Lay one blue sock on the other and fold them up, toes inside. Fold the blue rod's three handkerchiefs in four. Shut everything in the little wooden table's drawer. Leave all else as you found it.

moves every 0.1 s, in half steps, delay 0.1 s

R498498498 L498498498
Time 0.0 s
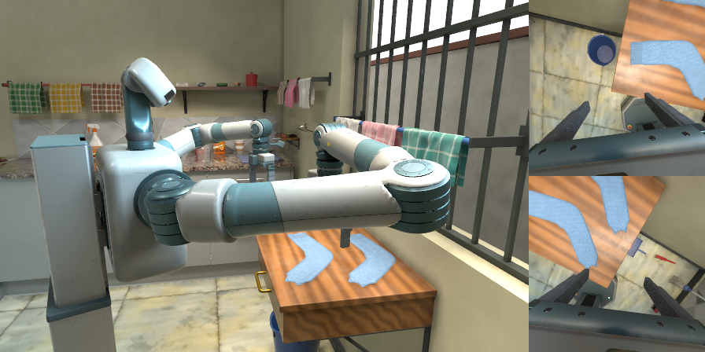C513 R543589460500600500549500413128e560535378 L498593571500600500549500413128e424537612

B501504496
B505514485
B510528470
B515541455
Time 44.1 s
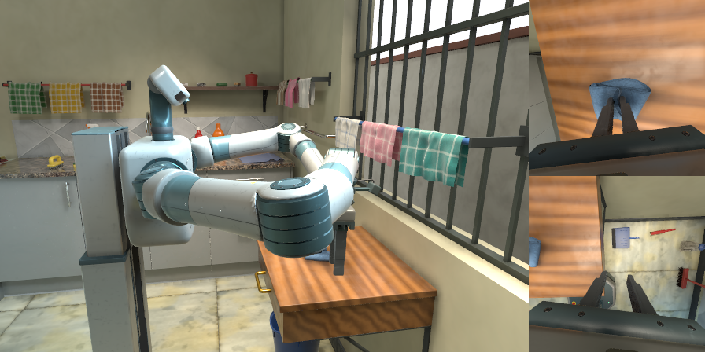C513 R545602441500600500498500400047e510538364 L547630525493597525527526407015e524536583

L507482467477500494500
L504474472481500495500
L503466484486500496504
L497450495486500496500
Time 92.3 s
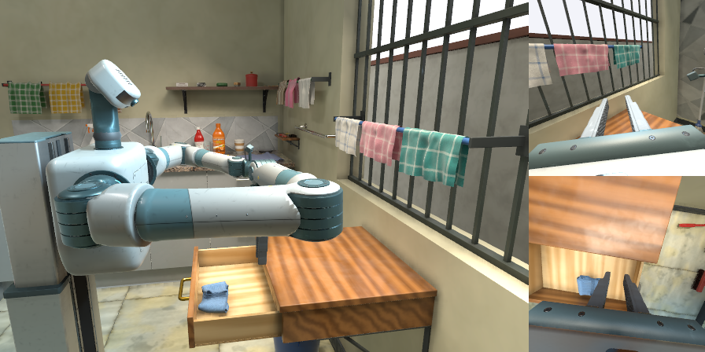C513 R498615477496600504517504401031e522547392 L532567544586504449449500414039e404559627

R508504513520534517500
R510502514520536517500
R512502514520538517500
R514500514521540520500
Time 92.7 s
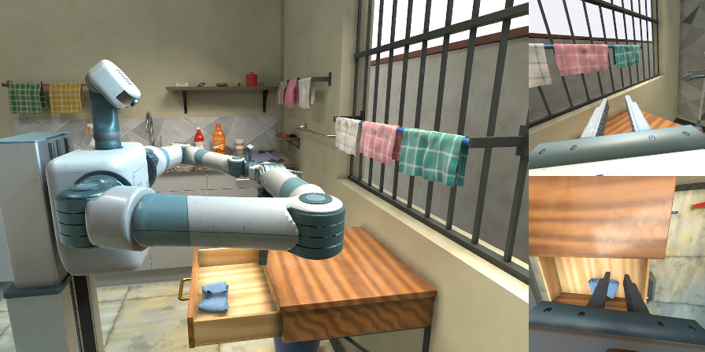C513 R499616480489598516497515401031e521552385 L532567544586504449449500414039e404559627

R518498513521540520500
R522498512521542522500
R526494512523542522500
R529494511523544522500
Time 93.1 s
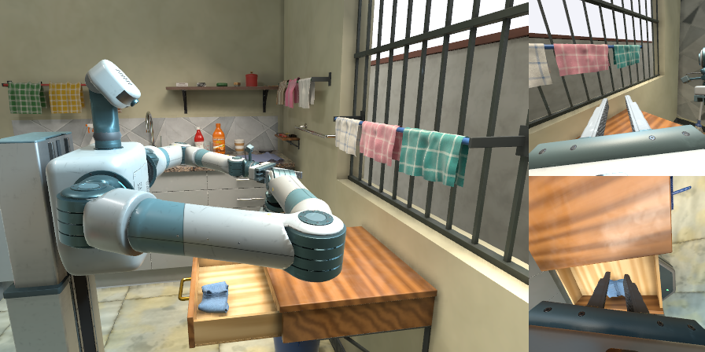C513 R502616482483594529474524406031e520558378 L532567544586504449449500414039e404559627

R533492509523544522500
R535490508523544522500
R540490504523544522500e478530446
R542488503523544522500
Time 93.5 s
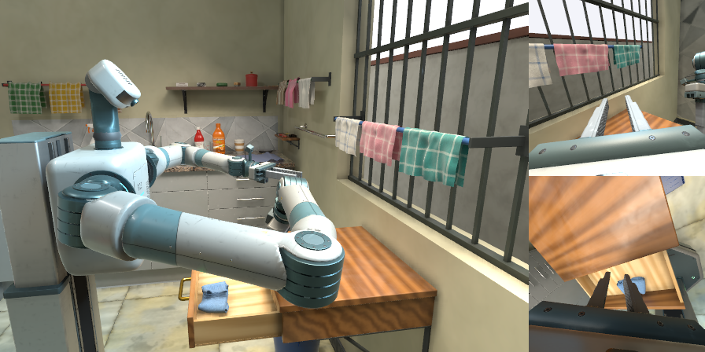C513 R506615484481588544450530418031e517564370 L532567544586504449449500414039e404559627

R547486499523546522500
R549486496523544522500
R550484492521544522500
R552484490521542522500
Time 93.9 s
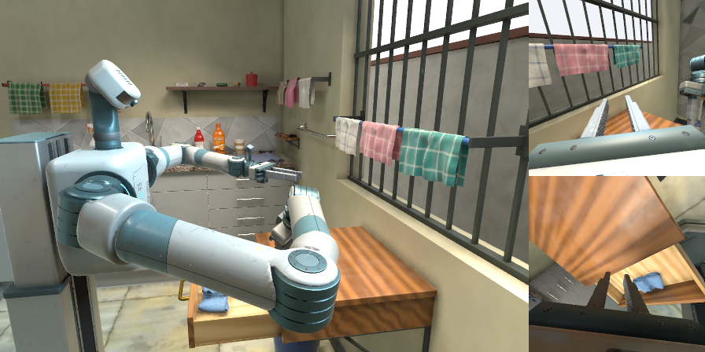C513 R513613484483580558429531436031e513568361 L532567544586504449449500414039e404559627

R553484486521542522500
R555484484521542522500
R556484481521540520500
R554484478521538520500
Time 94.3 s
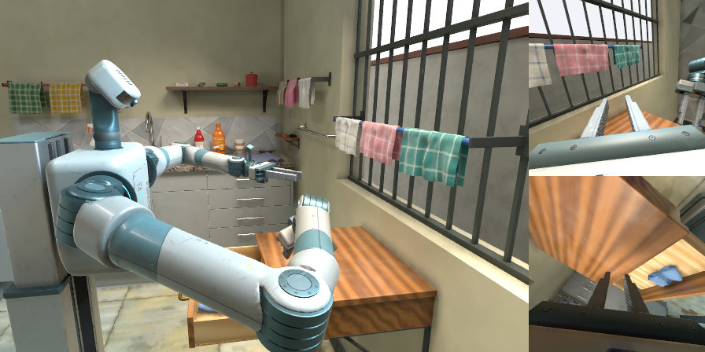C513 R522611483489571569414528457031e509572354 L532567544586504449449500414039e404559627

R554484476520536517500
R552484476520534517500
R551484474518532515500
R549486473518530515500
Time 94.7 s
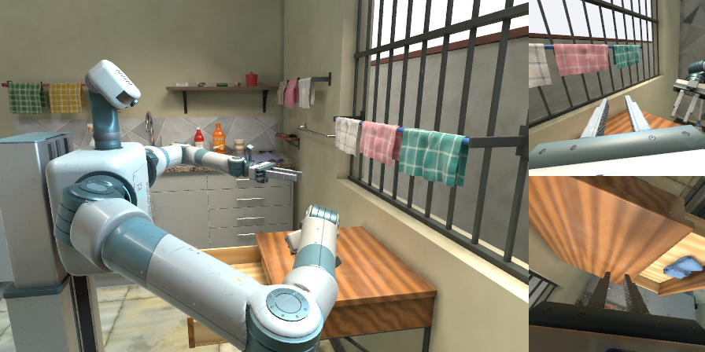C513 R530609480496563578405522478031e505575347 L532567544586504449449500414039e404559627

R545486473516528513500
R541488474514526512500
R529490480
R516494488505512505500
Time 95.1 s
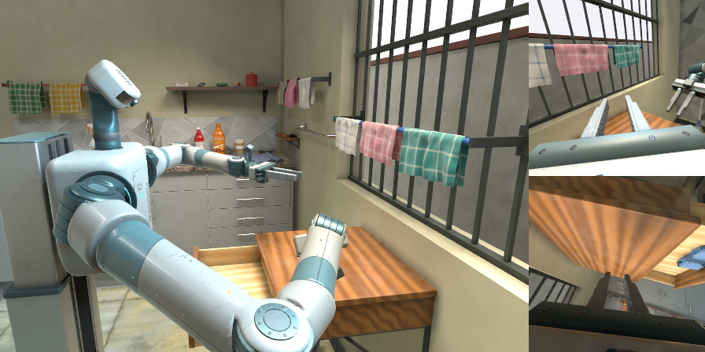C513 R537607476503557582402517492031e501577342 L532567544586504449449500414039e404559627

hold
hold
hold
hold
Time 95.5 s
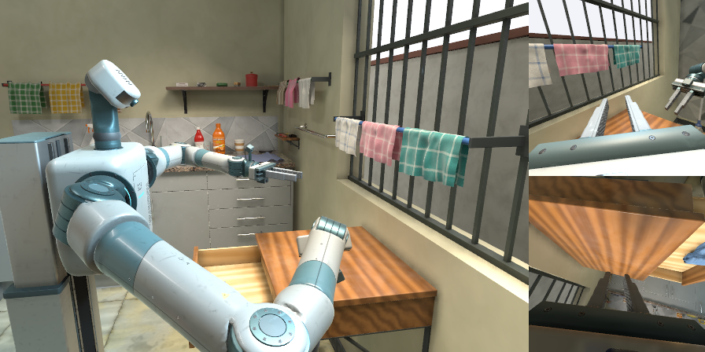C513 R540606475507554584401514500031e500578341 L532567544586504449449500414039e404559627

R503488507508504503500 L512500500507496495493
R510478516513508506500 L528502502512494490500
R520470526521514509500e503512509 L545504507516490486500
R529466531524518512500 L557508509521488485500
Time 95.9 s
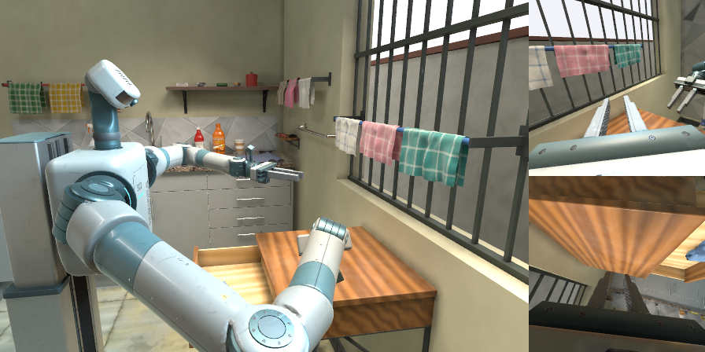C513 R541605476508551586401512502031e500578341 L534567544587503451451504413032e406559627

R537464532528520513500 L565510510523486483500
R540462531530520513500 L571512509525486482500
R544460529530520515500 L574512508526484480500
R548458528532522515500 L576512508527484480500
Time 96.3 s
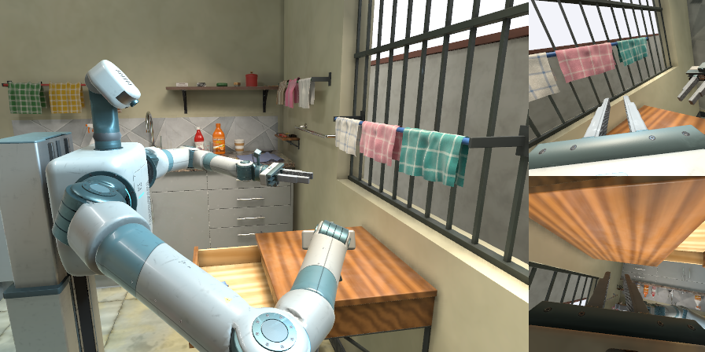C513 R546600481514539591401504513031e500581343 L544569546590501457458519411032e414563626

R550456526534522516500 L578512506527482480500
R553454525536524516500 L580510505530482478500e579528474
R556452519538524518500 L581510501530482478500e582528470
R558450515538524518500 L580510496532480479500e582526469
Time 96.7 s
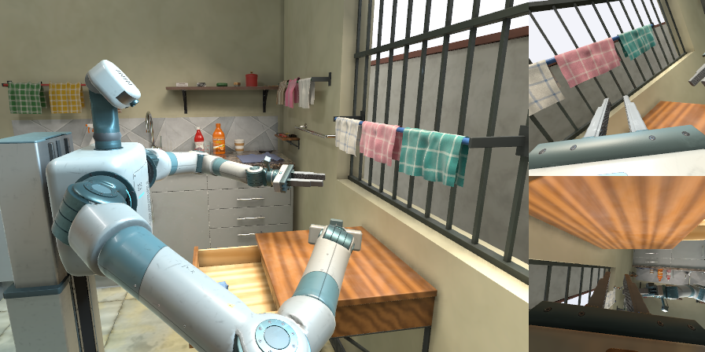C513 R554593485522525594403492525031e501585346 L557571547594496465469536412032e424568623

R561452512540524518500 L578510494532480479500e583528465
R562450508542524517500 L577508490532478477500
R562450502542524517500 L575506488532478477500
R563450498544522517500 L574506483534478477500
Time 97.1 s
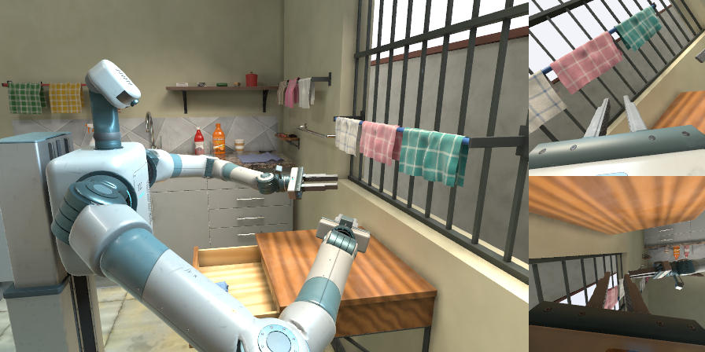C513 R564586487532508594409477533031e501590349 L569573546596490474483553417032e436571618

R564448494544522517500e492560539 L570504479534478477500
R563452488544522517500e484582550 L567502474534476477500
R562452481546522517500e474598559 L564500470534476477500
R561456475546522515500e469604568 L558498467532476477500
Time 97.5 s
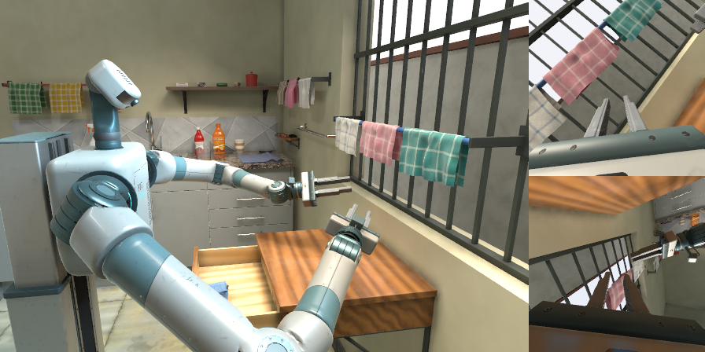C513 R574579487543490590415461536031e500597354 L580574543597482483499568427032e448577611

R560458469546522515500e468600572 L555496462532476477500
R561460463546522513500e468592576 L549496459532476477500
R557462458546520513500e470580572 L544494454532474477500
R556464454547520512500 L538492449532474477500
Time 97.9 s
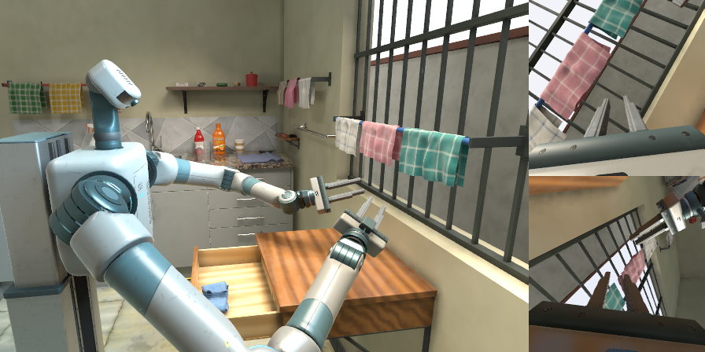C513 R583572482553474580423446533031e495612364 L589574538596473491517579441032e460582601

R550466451547518510500 L533490446532474477500
R547470449547518510500 L528490442530476476500e565522423
R541472444547518508500 L522488441530476478500
R537476443545518507500e487528543 L518486436528476478500
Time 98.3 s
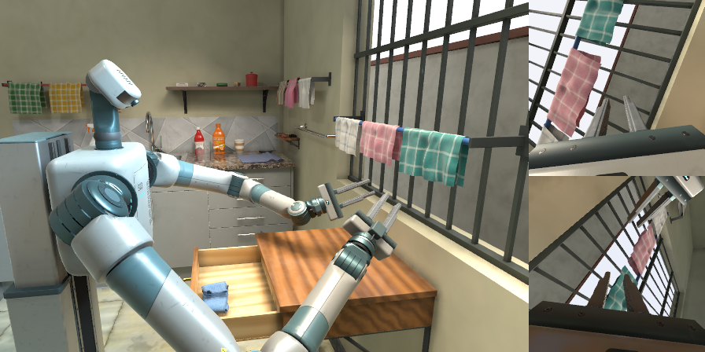C513 R592568475562459567429434525031e492621373 L595573530592462498534584458032e470586591

R534476441544516505500e492522535 L512484435526476478500
R530478442544514503500 L507484432526476478500
R526482439542514503500 L501484431524476479500
R522482439540514500500 L497484431524476479500
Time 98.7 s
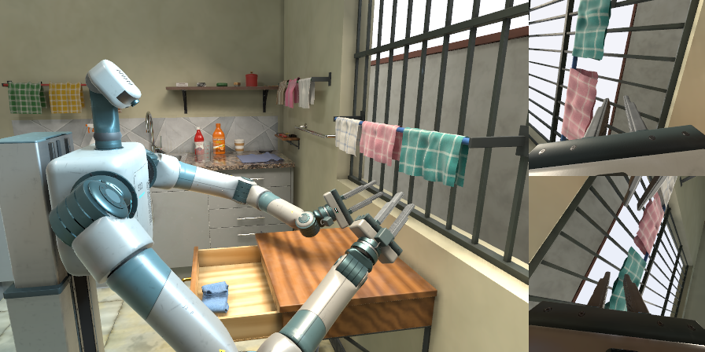C513 R597565466568447551433428514031e490625378 L597571520587451503548584475032e478589579

R518486440538514500500 L493484432522478479500
R514486439539512498500 L490484434519478481500e537514421
R511490443537510498500 L486482433519480481500
R507492444535510495500 L484482435517480482500
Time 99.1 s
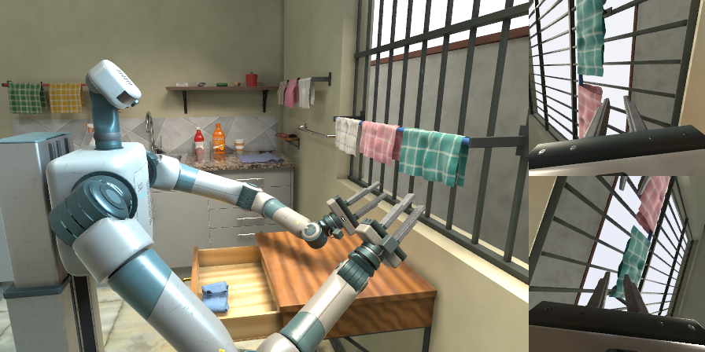C513 R600563457571438534433426504031e489627382 L596569510581442507559580491032e484592568

R505494446533510495500 L482482436517480482500
R500496447531510495500 L481484438515482484500
R500496451529508497500 L479484442513484484500
R497498455525508496500 L478486448510486485500
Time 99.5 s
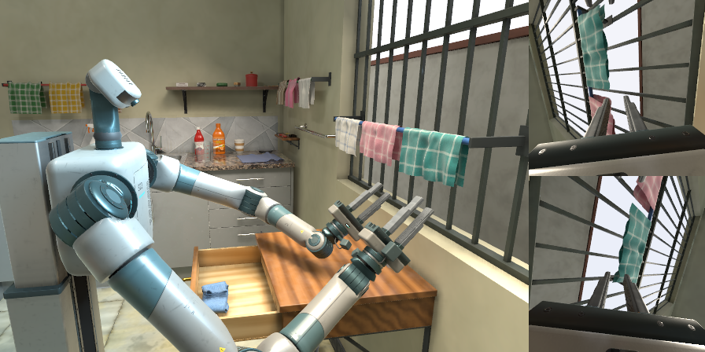C513 R602562449571432519431427494031e489628384 L594567500574434510566575504032e488594557

R497498469517506497500 L482488463508488489500
hold
R497496493504502499500 L493496491
hold
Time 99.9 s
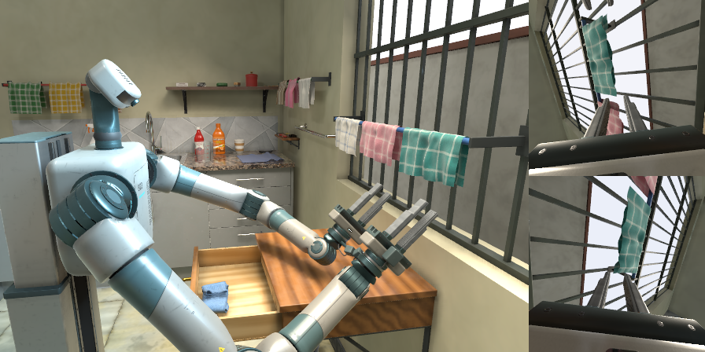C513 R601562444570429511430429490031e488629386 L592565494570430511570571511032e490595550

hold
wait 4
R497496504
hold
hold
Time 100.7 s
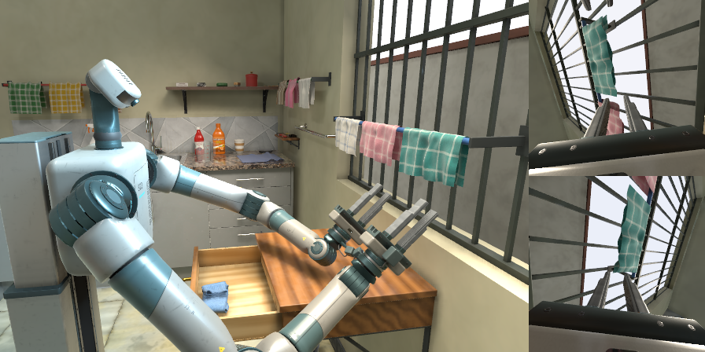C513 R602562444570429511430429489031e488629387 L592565494570429511570571511032e490595550

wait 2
Re507492493
Re518478477
Re529462460
Re536450449
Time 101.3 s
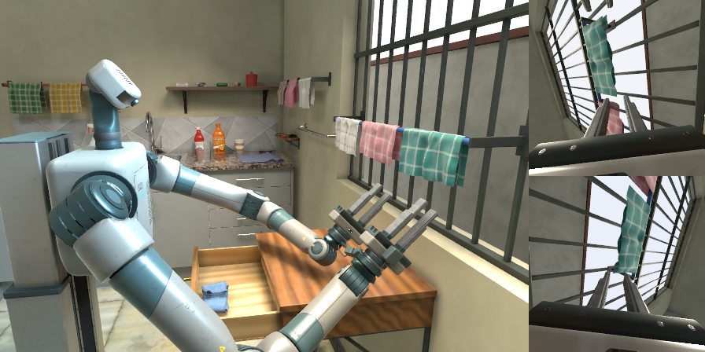C513 R601562444570429511430429489031e489628386 L592565494570429511570571511032e490595550

Re541442448
Re540438450
Re542434454
Re541432458
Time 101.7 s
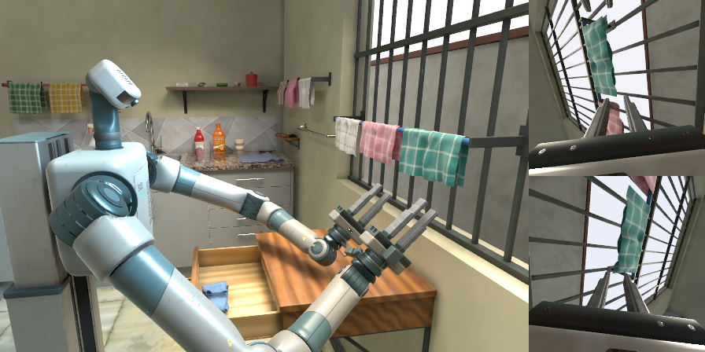C513 R601562444570429510430429489031e494621378 L592565494570429511570571511032e490595550

Re542428464
Re542426468
Re541424474
Re540424480
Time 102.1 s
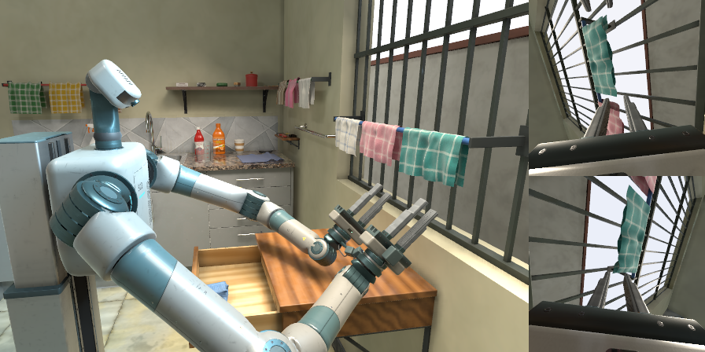C513 R601562444570429510430429489031e500610372 L592565494570429511570571511032e490595550

Re539424484
Re538424490
Re532432493
L498496502
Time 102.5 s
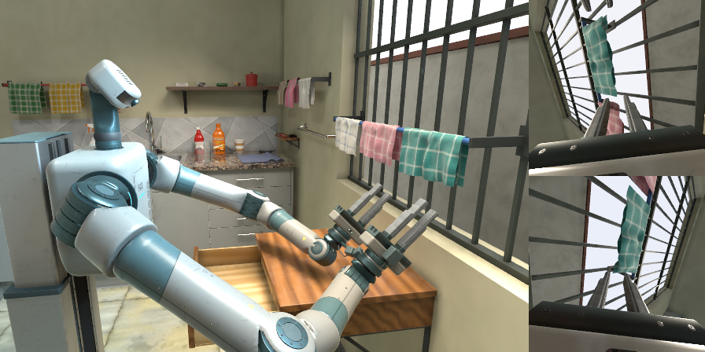C513 R601562444570429511430429489031e506599368 L592565494570429511570571511032e490595550

hold
hold
hold
hold
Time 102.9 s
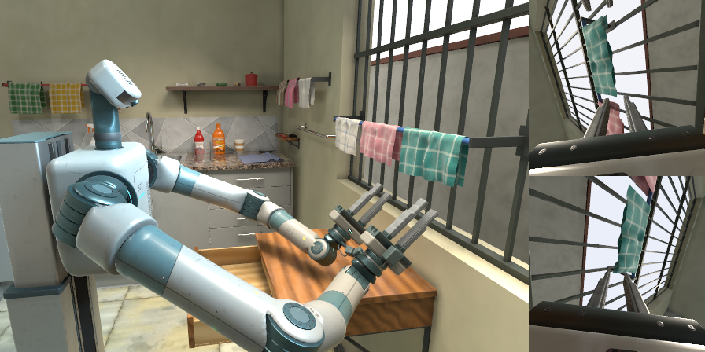C513 R602562444570429511430429489031e508593367 L592565494570429511570571511032e490595550

R498494502 L500494502
R502488502 L502490502
R506480503 L508480503
R512472504 L512472504e511480496
R517466505 L517464505
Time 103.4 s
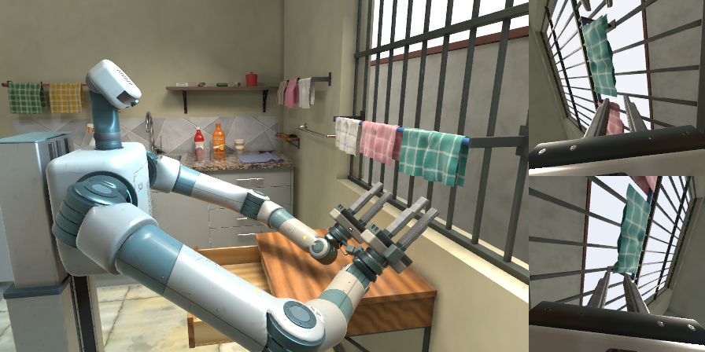C513 R602561444570429511430429489031e508592367 L593564494570429511570571511032e490595550

R521460505 L523460506500502500497
R525458506 L527458506
R527458506500498500500 L529458507
R531460509e517472521 L531460507
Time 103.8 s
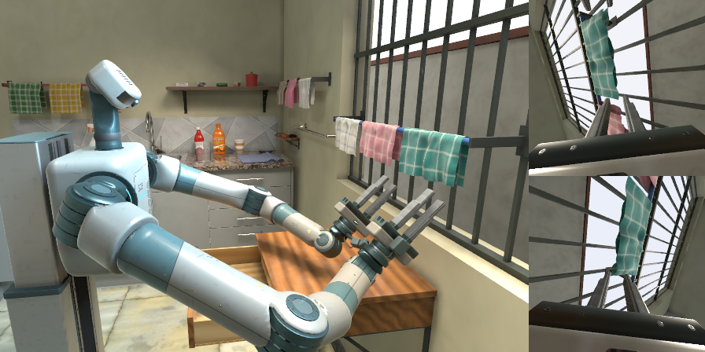C513 R605556445570429510430429489031e510590369 L596559495570429511570571511029e492591549

R533462507 L533462507
R527466506 L529464507
R521466505 L522464503
R512470502 L512470504
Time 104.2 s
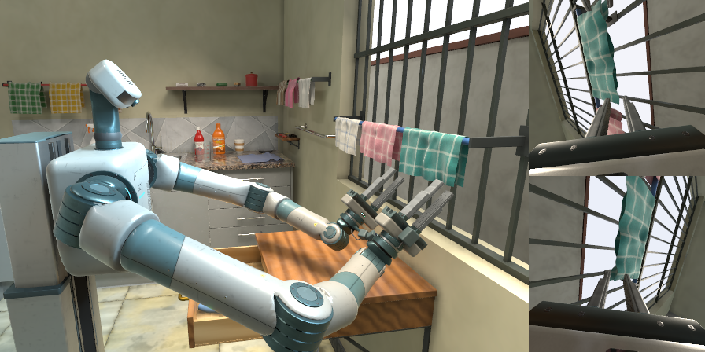C513 R611551446570429511430429489031e512586371 L601554496570429511570571511029e494587548

R506476503 L506476501
hold
hold
hold
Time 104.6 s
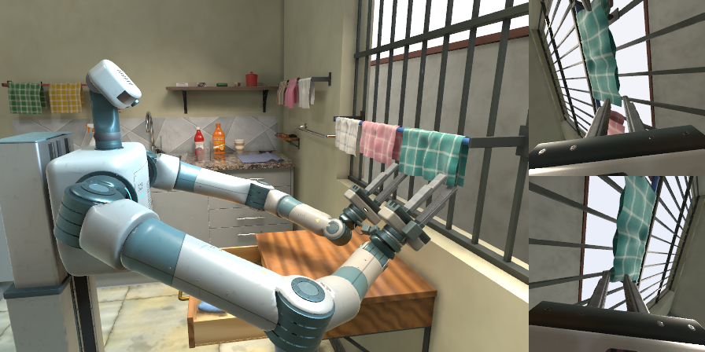C513 R613547446570429511430429489031e513584372 L603550496570429511570571511029e495585547

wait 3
L495496503
hold
L495496503
hold
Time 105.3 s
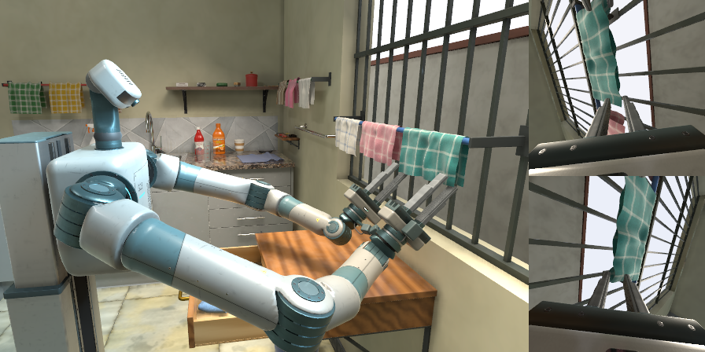C513 R613547446570429511430429489031e513584372 L603549496570430511570571511029e495585547

hold
R496496499500500500494 L496496501500500498496
R496496499500500500489 L498496502500500498491
R498494502 L498494502
R498494502500500500492 L498494502500500500496
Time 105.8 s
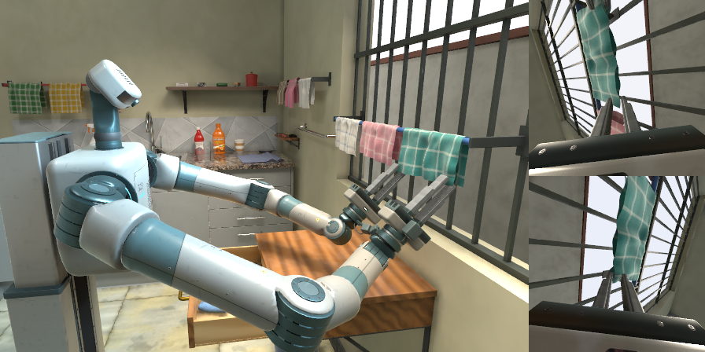C513 R613547446570429511430429489020e513584372 L603549496570429510570571511020e495585547

L498494502
R498494502500500500494 L498494502500500500492
R498494502500500500494 L500494502500500500492
R498494502500500498495 L500494502500500500493
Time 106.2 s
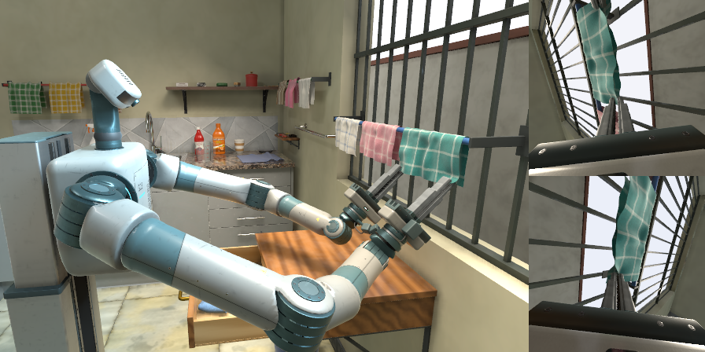C513 R613546446570429511430429489003e513584372 L604549496570429510570571511007e495584547

hold
hold
hold
hold
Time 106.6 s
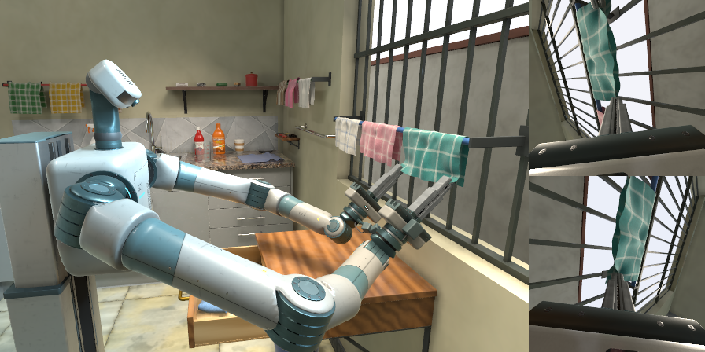C513 R613546446569429511430430489002e513584372 L604548496570429510570571511002e495584547

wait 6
R492496499498500502500 L492496501500500502500
R486496498497500506500 L488492500499500504500
R476492496498500512500 L476488498498500510500
R464490494497500516500 L468482497497500516500e493492533
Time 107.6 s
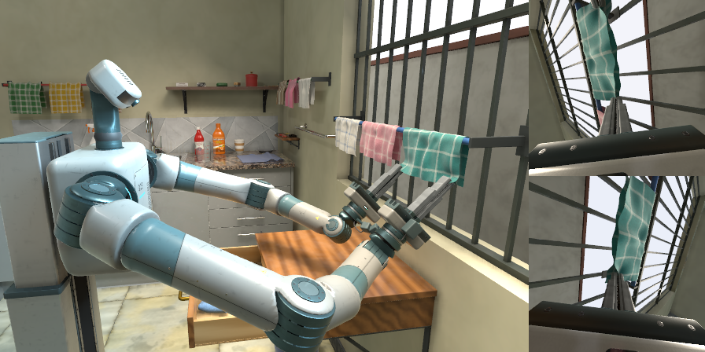C513 R612546446571430511431428489002e513584371 L603548496571430511569572511002e495584548

R457484493497502522500 L458476495495498521500e489488541
R449480492496502526500 L452470496494498525500
R447476492494500527500 L450466494494500527500
R447474492494500527500e488466447 L448462494496500528500
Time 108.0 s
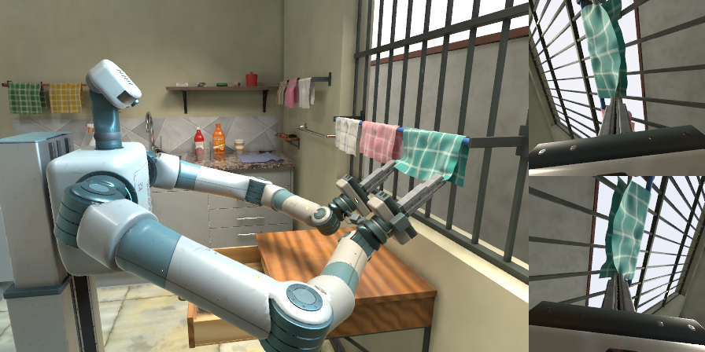C513 R606544445578439512440421491002e511582364 L598545496578439513560579509002e493583554

R446468493494498527500 L448458494496500528500
R448462494495500530500 L448456494495500530500
R450454494495500530500 L451452492495500530500
R452448494495500530500 L451448492495500530500
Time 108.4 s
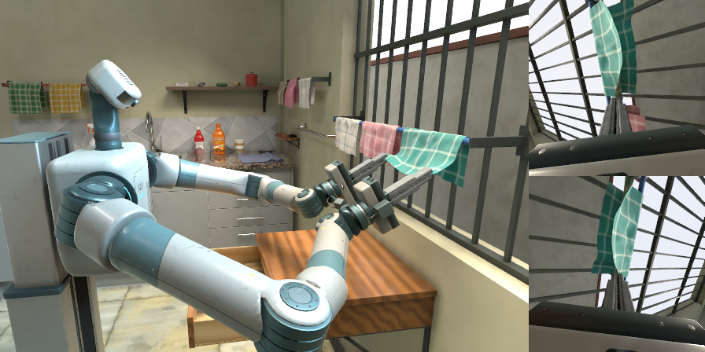C513 R599540443586450513450413493002e509577356 L591540495586450514549587508002e492579560

R454444497495500530500 L455448493495500530500e509448507
R456444497495500530500 L456444495495500530500
R458442495495500530500 L458444495495500530500
R460442498495500530500 L460442496495500530500
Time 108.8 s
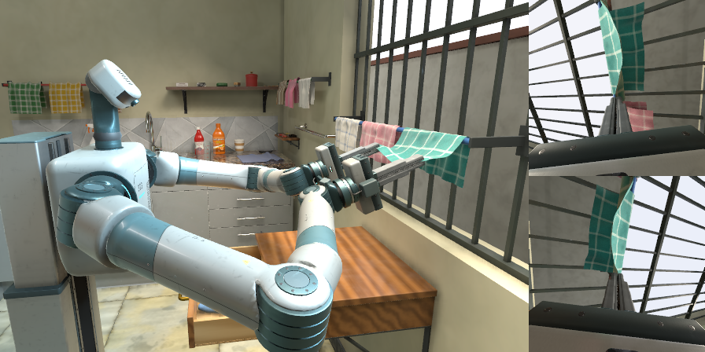C513 R592531442593466514467406495002e509568351 L584531494593466515533594505002e493572562

R464440498495500532500e505418495 L464442494495500530500
R466438497495500532500e505412497 L466440495495500530500
R468436497495500532500 L470438495495500530500
R470436497493498529500 L470436495495500530500
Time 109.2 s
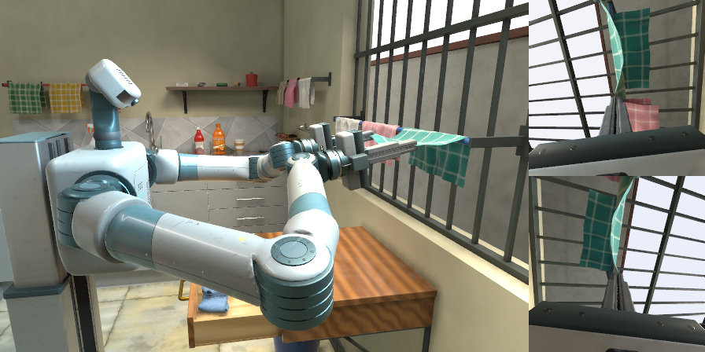C513 R587523441597482515482402497002e509556350 L579523493597482516518598503002e495563561

R472434498495498530500 L472432496495500530500
R472432498495498530500 L472430496495500530500
R472428498495500532500 L472428498495500532500
R472424500495500532500 L472426498495500532500
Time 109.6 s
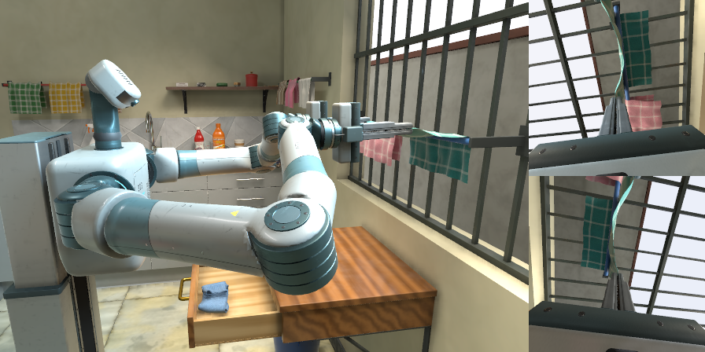C513 R583513441599497516498400500002e509543350 L575513492599498516502600500002e497552557

R472416500495500530500 L472418498495500532500e503406470
R474410500495500530500 L472410498495500530500
R474404500495500530500 L474402498495500530500
R474402500495500530500 L474402498495500530500
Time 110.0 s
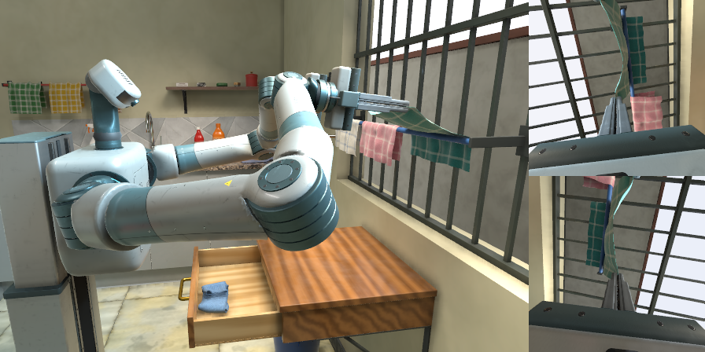C513 R580503440598512515512401502002e509530353 L572502492598512516488599498002e498538553

R472410500495500530500 L474412498493500529500
R472426498495500530500 L472428498494500527500
R478450500 L478452499
Re492466513 L484472499498500510500
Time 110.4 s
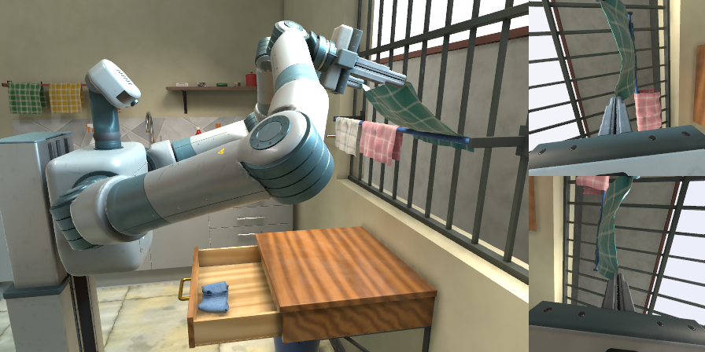C513 R576488440594530515529404505002e507516359 L568488491594530516471596495002e496523546

hold
hold
hold
R496498501
